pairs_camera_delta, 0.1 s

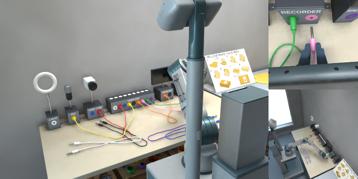R 425 20 1724, -4 64 77, 89 -33 32, 13. Base. Camera 703, -6 -93 -35

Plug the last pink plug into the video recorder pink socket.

position x=-1 y=-2 z=+2 grip=-12 | base forward=+0 left=+0 turn_left=+0.0
